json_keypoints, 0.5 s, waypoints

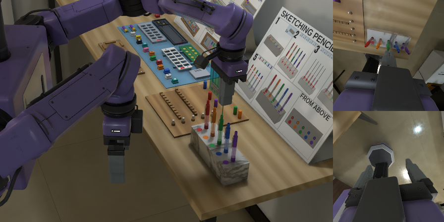R 341 -202 246, 0 0 -100, 0 -100 0, 94. L 576 113 195, -1 0 -100, 42 -91 0, 0. Base. Camera 442 -1065 953, -1 83 -56, 100 2 2
{"right": {"points": [341.0, -201.8, 365.8, 341.0, -144.7, 245.9, 341.2, -258.7, 245.8]}, "left": {"points": [577.4, 113.7, 315.4, 580.0, 104.1, 195.4, 571.5, 122.6, 195.5]}, "base": [0.0, 0.0, 0.000]}

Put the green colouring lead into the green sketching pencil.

{"right": {"points": [340.6, -201.9, 365.7, 340.7, -144.8, 245.7, 340.9, -258.8, 245.6]}, "left": {"points": [576.9, 113.5, 279.3, 579.7, 103.9, 159.3, 571.3, 122.1, 159.3]}, "base": [-0.1, 0.0, 0.000]}
